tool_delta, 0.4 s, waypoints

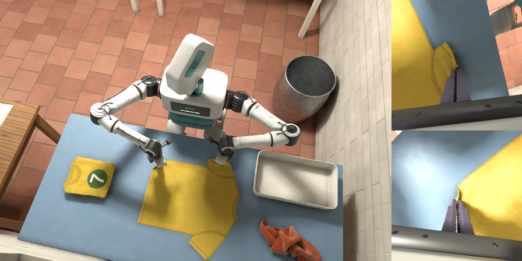R -186 1515 474, 0 100 1, 54 0 -84, 4. L 154 1497 484, 1 100 -1, 41 0 91, 3. Base. Camera 1536, 1 91 41, 100 -1 0

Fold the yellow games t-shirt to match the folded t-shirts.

R493507482500500525502 L493475456500501492498 B500500500
